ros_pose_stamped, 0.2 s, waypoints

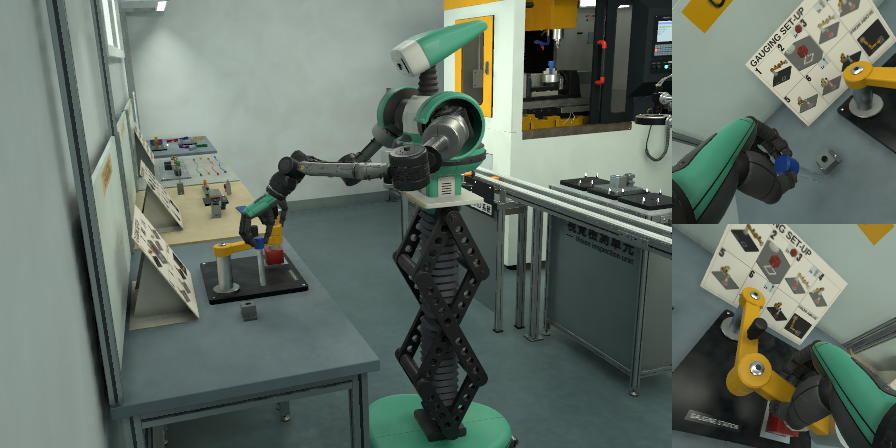R 495 -112 189, 1 0 -100, 100 -8 1, 26, tips 14 24 124, 19 65 125, 4 64 125, -13 64 121, -28 61 109. L 568 208 230, 0 1 -100, -99 11 0, 19, tips 15 -29 123, 21 -63 125, 4 -64 126, -12 -58 122, -27 -60 109. Base. Camera 673 1885 717, -18 -95 -26, -98 20 -5
right_pose: {position: {x: 0.4946, y: -0.1117, z: 0.1889}, orientation: {x: 0.736, y: 0.677, z: 0.002, w: 0.002}}
right_gripper: {position: 0.0257}
right_thumb: {thumb_x: 0.0144, thumb_y: 0.0238, thumb_z: 0.1245}
right_index: {index_x: 0.0192, index_y: 0.0647, index_z: 0.1255}
right_middle: {middle_x: 0.0038, middle_y: 0.0644, middle_z: 0.1251}
right_ring: {ring_x: -0.0128, ring_y: 0.0636, ring_z: 0.1212}
right_little: {little_x: -0.0278, little_y: 0.0612, little_z: 0.1093}
left_pose: {position: {x: 0.5677, y: 0.2081, z: 0.2301}, orientation: {x: -0.669, y: 0.744, z: 0.004, w: 0.004}}
left_gripper: {position: 0.0188}
left_thumb: {thumb_x: 0.0148, thumb_y: -0.0294, thumb_z: 0.1234}
left_index: {index_x: 0.0211, index_y: -0.0625, index_z: 0.1254}
left_middle: {middle_x: 0.0036, middle_y: -0.0638, middle_z: 0.1257}
left_ring: {ring_x: -0.0125, ring_y: -0.0577, ring_z: 0.1220}
left_little: {little_x: -0.0275, little_y: -0.0596, little_z: 0.1093}
base: {forward: 0.0000, left: 0.0000, turn_left: 0.000}

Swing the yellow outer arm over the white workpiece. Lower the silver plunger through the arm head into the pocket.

right_pose: {position: {x: 0.4973, y: -0.1033, z: 0.1885}, orientation: {x: 0.714, y: 0.700, z: 0.002, w: 0.002}}
right_gripper: {position: 0.0103}
right_thumb: {thumb_x: 0.0167, thumb_y: 0.0606, thumb_z: 0.1103}
right_index: {index_x: 0.0197, index_y: 0.0439, index_z: 0.1177}
right_middle: {middle_x: 0.0044, middle_y: 0.0545, middle_z: 0.1212}
right_ring: {ring_x: -0.0122, ring_y: 0.0589, ring_z: 0.1198}
right_little: {little_x: -0.0278, little_y: 0.0611, little_z: 0.1093}
left_pose: {position: {x: 0.5683, y: 0.2081, z: 0.2304}, orientation: {x: -0.669, y: 0.744, z: 0.004, w: 0.003}}
left_gripper: {position: 0.0040}
left_thumb: {thumb_x: 0.0181, thumb_y: -0.0595, thumb_z: 0.1110}
left_index: {index_x: 0.0202, index_y: -0.0433, index_z: 0.1179}
left_middle: {middle_x: 0.0046, middle_y: -0.0522, middle_z: 0.1207}
left_ring: {ring_x: -0.0125, ring_y: -0.0576, ring_z: 0.1221}
left_little: {little_x: -0.0274, little_y: -0.0597, little_z: 0.1094}
